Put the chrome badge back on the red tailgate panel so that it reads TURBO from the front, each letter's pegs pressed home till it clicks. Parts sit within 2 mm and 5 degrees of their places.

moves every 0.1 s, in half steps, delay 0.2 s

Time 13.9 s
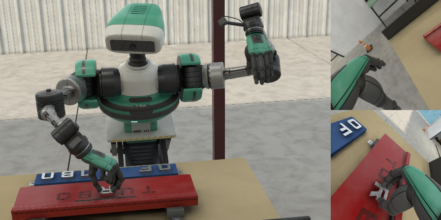C519 R450683616499600500599501511025t515527623i523566624m506569624r490543556l478542551e398639687 L570618680500600501490499599096t515512623i521394624m504394625r487393622l472396602e595630754

hold
hold
R496506499
R498498498
R502494498498502498500
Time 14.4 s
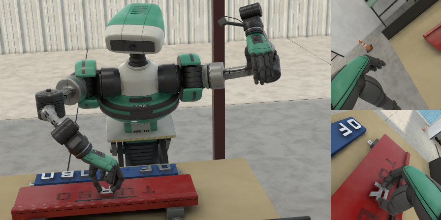C519 R450683616499600500599501511025t515527624i523566625m507568625r490543556l478542551e398639686 L570618680500600501490499599096t515512623i521394624m504394625r487393622l472396602e595630754

R504494499495504495500e481494507
R504496501
R502500502
R506506501
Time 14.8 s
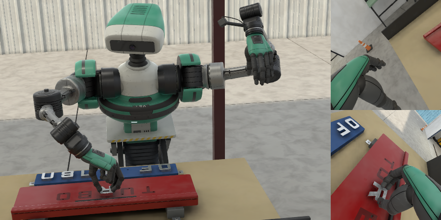C519 R450682615501600498600499509022t516528624i523566625m507563623r490543556l478542551e396638687 L569618679500600501490499599096t515512623i521394624m504394625r487393622l472396602e595630754

R506508501t501517494m500501500
R504512501500498498500
R504516501i499492498
hold
